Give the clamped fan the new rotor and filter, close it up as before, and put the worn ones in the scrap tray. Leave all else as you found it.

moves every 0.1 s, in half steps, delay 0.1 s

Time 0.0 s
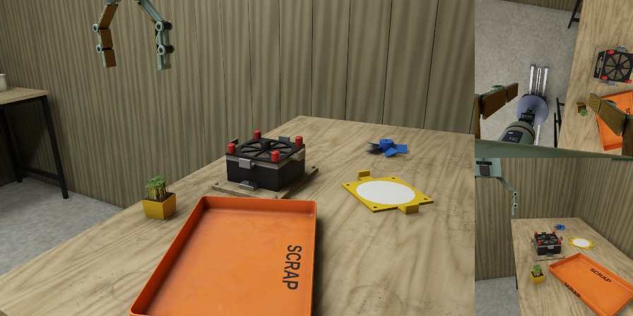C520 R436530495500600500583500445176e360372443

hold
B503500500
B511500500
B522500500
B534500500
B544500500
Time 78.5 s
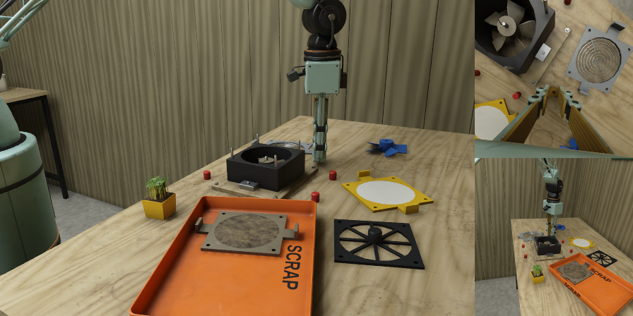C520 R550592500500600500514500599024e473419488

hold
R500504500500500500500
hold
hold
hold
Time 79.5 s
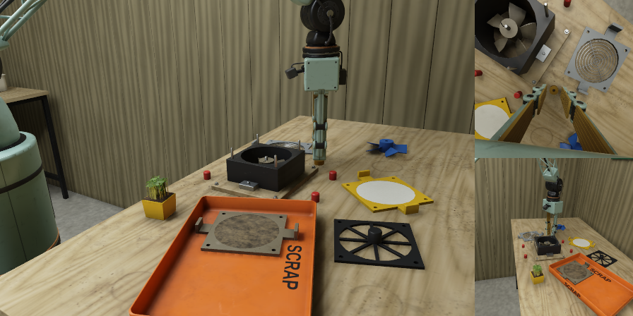C520 R549584500500600500514500599040e467413487

R474406482500504500514
R451426469500506503500
R436448458500508503500
R423476448500510503500
R412494444500510503500
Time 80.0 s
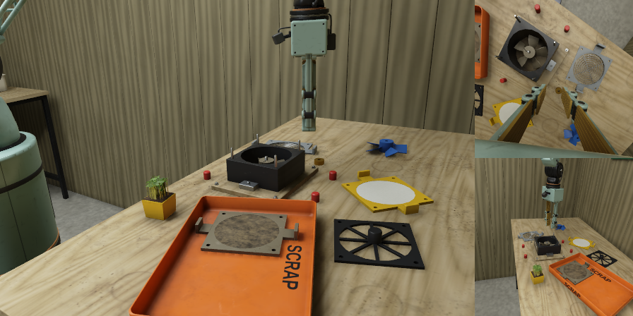C520 R538565493501600500519499598054e452397481

R408504442500510503500
R411508442498512504500
R424526450498510504500
R440548460498508504500
R465560477
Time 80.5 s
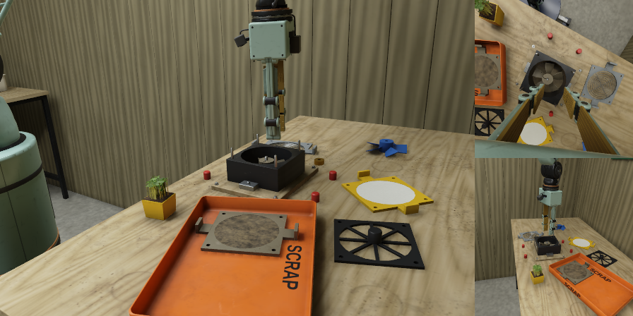C520 R516568479502600501528499596054e444390473

R483558491
R496552498
R500540500
R500524500
R500514500
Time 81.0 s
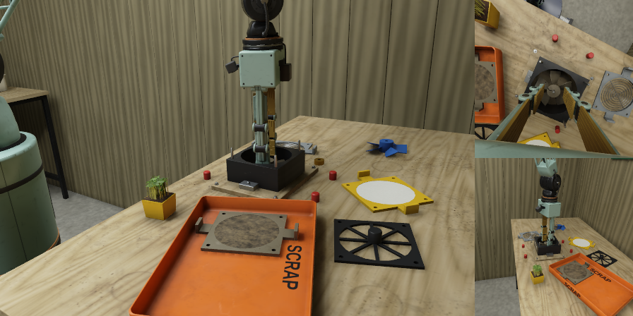C520 R513581477500600500529500596054e452396474

R500506500
R500502500
hold
R500500500500500500460
R500500500500500500460
R500500500500500500460
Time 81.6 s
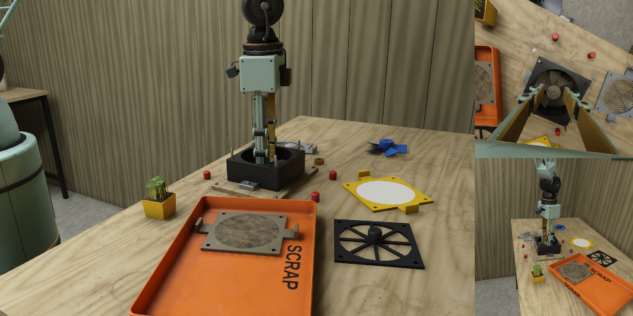C520 R513583477500600500529500596054e452397474

R500500500500500500460
R500500500500500500463
hold
hold
hold
R500480500
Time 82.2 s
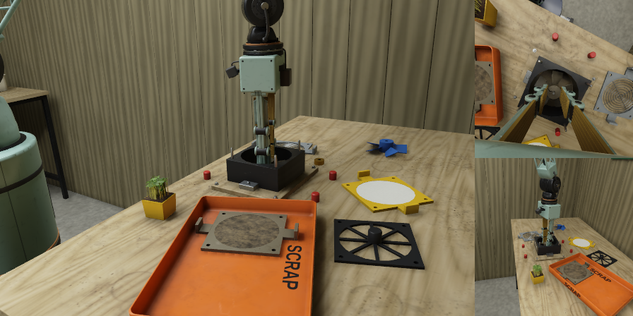C520 R513583477500600500529500596034e452397474

R500460500
R500446500
R500446500
R500442497
R497438490501502502500
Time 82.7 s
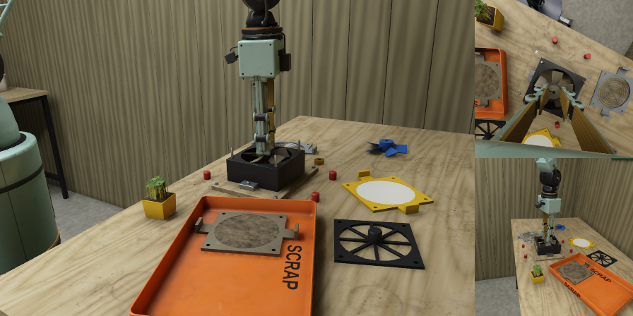C520 R513572477501600500529500596034e443390473

R491444462501508502500
R485452431501512502500
R481470406500516500500
R477488394498518501500
R477500390497520502500
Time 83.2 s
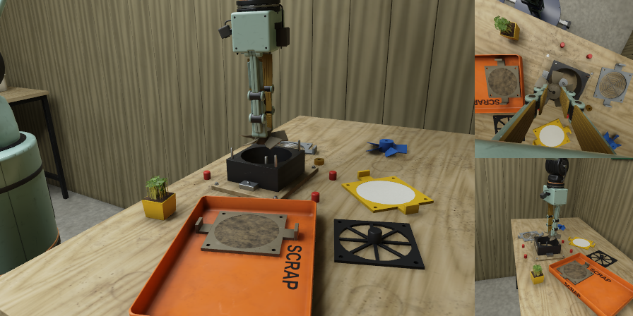C520 R509560461501600501538498593034e434383462

R477500387497520502500
R477500387496520501500
R477502387496520501500
R475502388496520501500
R475502388496518501500
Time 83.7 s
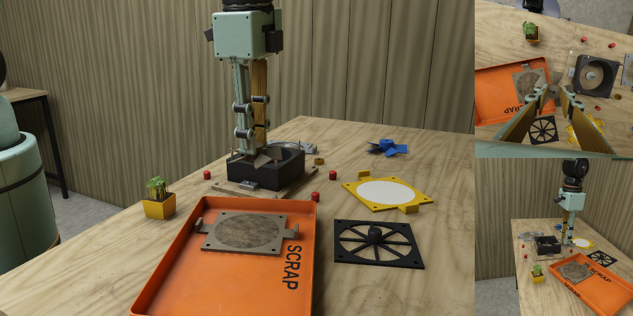C520 R503560432501600502554498584034e431383446

R475504388496518501500
R477506387496520501500
R478510386494520502500
R477512387494520502500
R477520390496520501500
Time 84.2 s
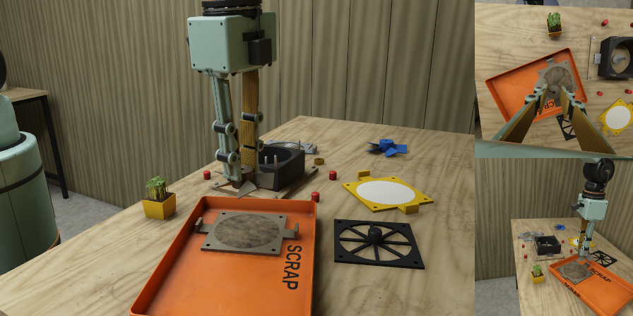C520 R497561403501600502568498574034e428385430

R478530391496518501500
R482542403496516501500
R484550419496514501500
R488552448496510501500
R495544474
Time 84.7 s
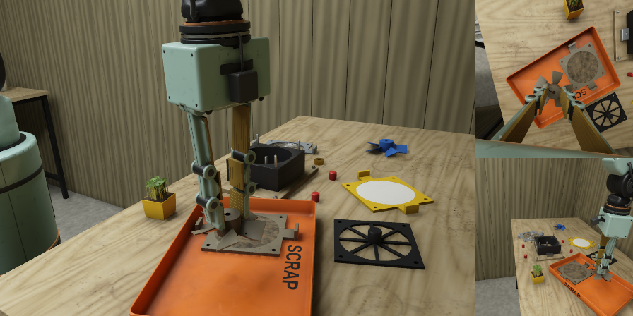C520 R491570378500600502578499563034e431392414

R500530493
R502518499
hold
hold
hold
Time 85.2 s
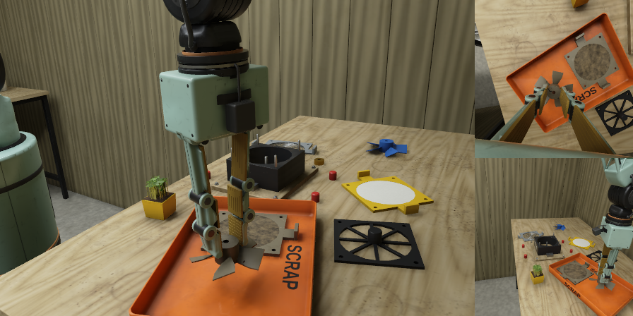C520 R491576376500600500578500562034e434395413

R501516502
R501532502
R502544499
R500542500
R500536500
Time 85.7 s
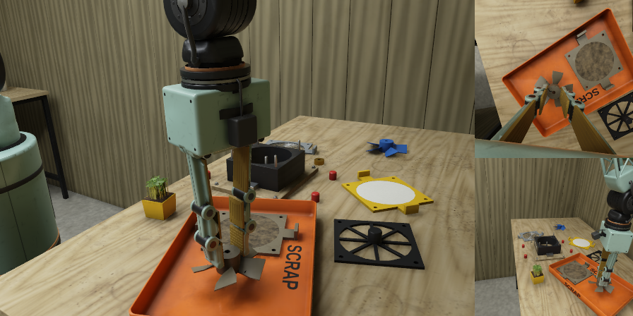C520 R491583376500600500578500562034e438399410

R500526500
R498514501
R500510500500500500520
hold
hold
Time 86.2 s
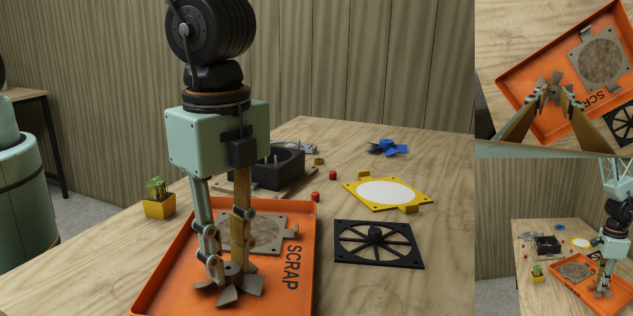C520 R491588376500600500578500562034e441402408

hold
hold
hold
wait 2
R500484500
R500468500
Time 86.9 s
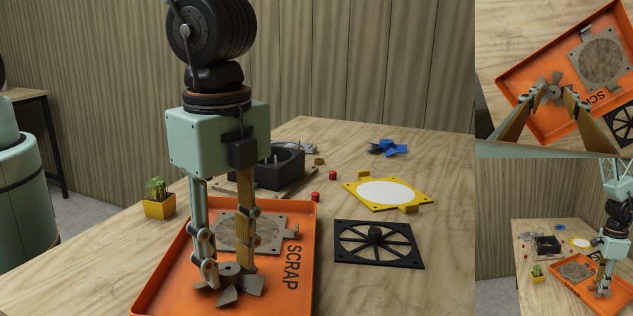C520 R491588376500600500578500562054e440401409

R504460505
R510466513500498500500
R527474535500494500500
R545482559500492500500
R559488578500490500500
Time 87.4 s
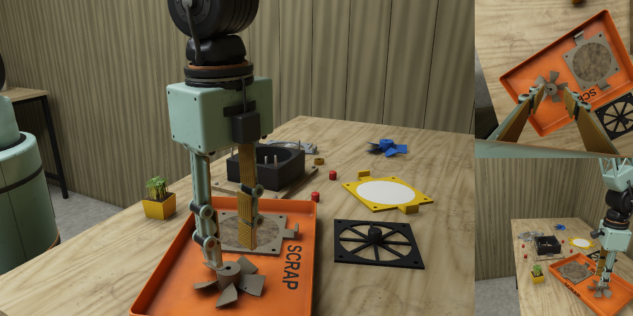C520 R495579381500600500577500564054e439397416

R565490586500486500500
R568492589500486500500
R571496590502486499500
R569496591502486499500
R569496591503486498500
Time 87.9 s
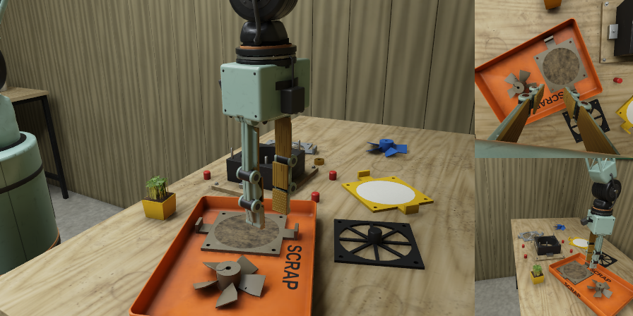C520 R512577404499600499569501572054e448398432

R569498591503486498500
R568498589503486498500
R571498590503486498500
R569500591503488498500
R569502591503488498500
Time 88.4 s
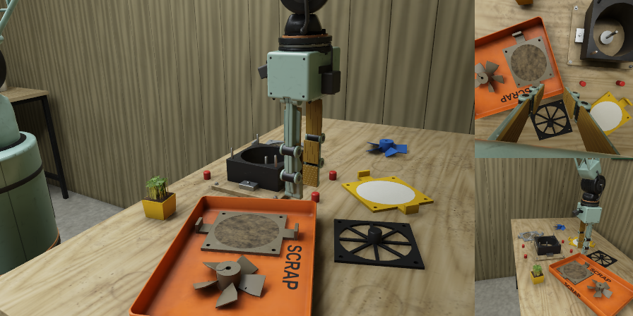C520 R531576428499600499559502581054e457403446

R569500591503486498500
R571500590503486498500
R569500588503486498500
R571500590503486498500
R571502590503486498500
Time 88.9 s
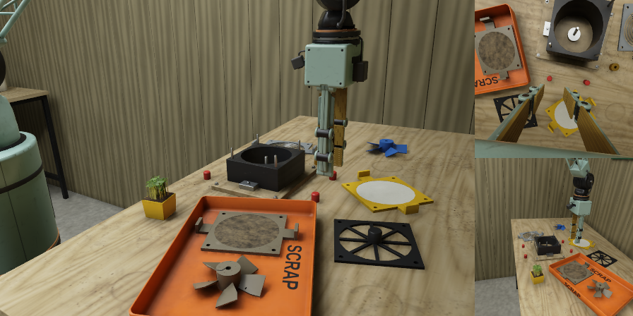C520 R549576451499600499549502587054e466410460

R568502589502486496500
R568502589502486496500
R569502591502486496500
R571504590503486498500
R569502588503486498500
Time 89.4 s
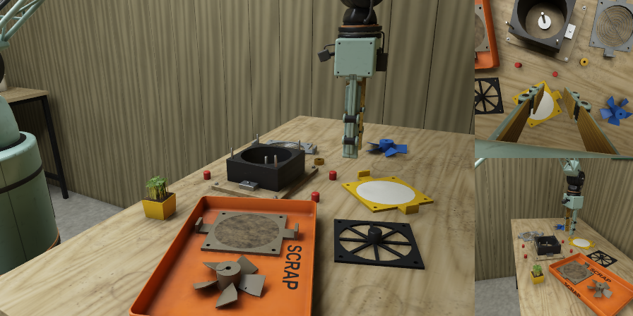C520 R567576475499600499537502593054e475421474

R569502588503488498500
R571504590502488496500
R571504590502486496500
R569504591502486496500
R569506588502486496500
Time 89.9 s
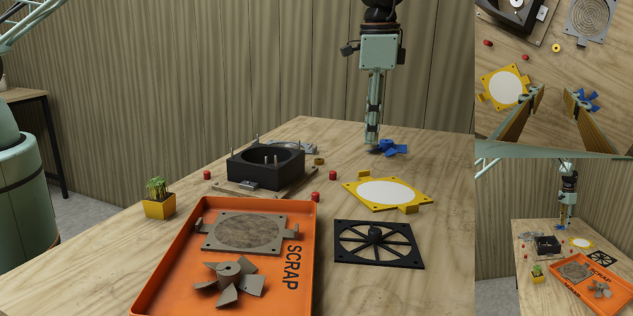C520 R585576499498600499526501597054e485436487

R566508583502488496500
R560510572502488496500
R545510556502490496500
R532510539503494498500
R517510519
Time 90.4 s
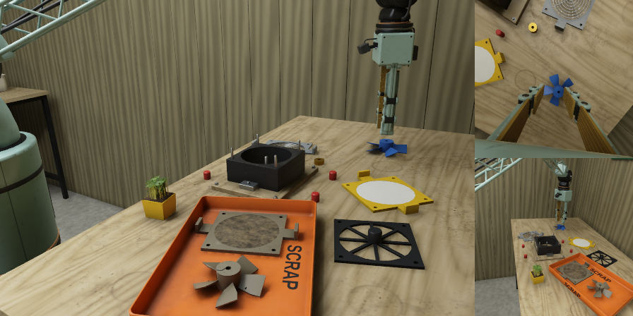C520 R599578518499600499516502599054e492454497

R509510506
R502506499502500496500
hold
hold
hold
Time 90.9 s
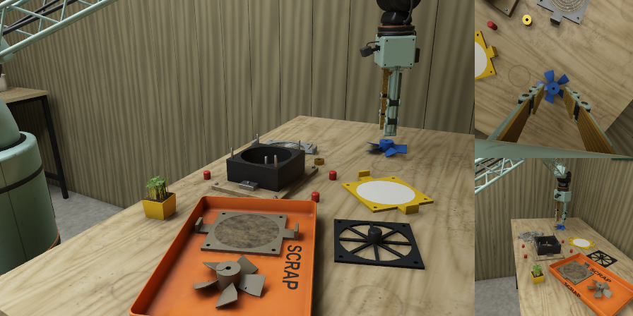C520 R601580520500600500515500599054e492454497

hold
hold
R502518499
R500536497
R499542498
R499532498
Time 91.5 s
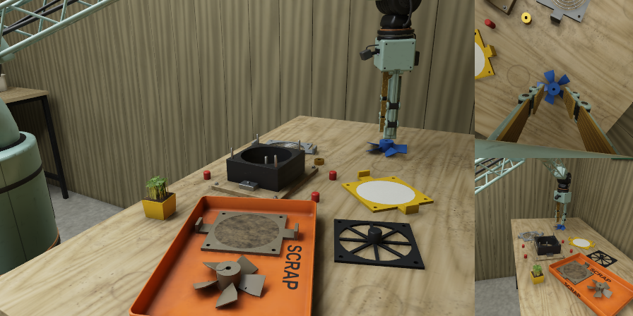C520 R601585519500600500515500599054e494456497

R500518500
R501514502
hold
hold
hold
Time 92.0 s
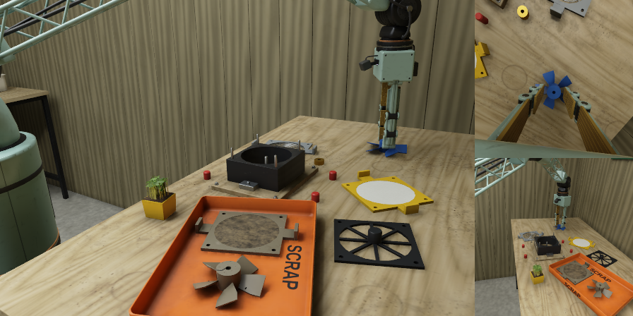C520 R601589519500600500515500599054e494458498

R500500500500500500460
R500500500500500500460
R500500500500500500460
R499500498500500500460
R500500500500500500463
hold
